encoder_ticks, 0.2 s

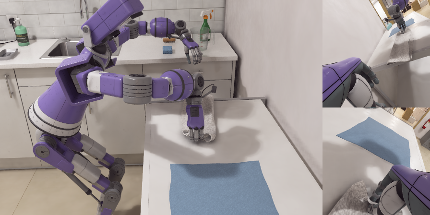R joints 136 50 -113 102 79 -97 149, 524 -289 17, 9 17 -98, -11 -98 -18, 3, tips 16 29 124, 21 46 124, 4 49 125, -13 47 122. L joints 143 69 -114 71 -32 66 106, 559 361 113, 12 -23 -97, -46 85 -26, 45, tips 15 -17 125, 21 -77 126, 4 -77 125, -12 -77 121. Torso joints 344. Camera 375 -1399 712, 0 89 -45, 100 -2 -3
3596,2614,767,3208,2942,943,3739,3,16,29,124,21,46,124,4,49,125,-13,47,122,3672,2832,745,2857,1680,2800,3259,45,15,-17,125,21,-77,126,4,-77,125,-12,-77,121,344

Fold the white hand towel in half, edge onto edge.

3613,2608,781,3209,2959,916,3737,0,17,51,117,20,38,120,5,45,123,-13,47,122,3672,2833,745,2857,1680,2800,3259,46,15,-16,124,21,-76,126,4,-77,125,-12,-77,121,344
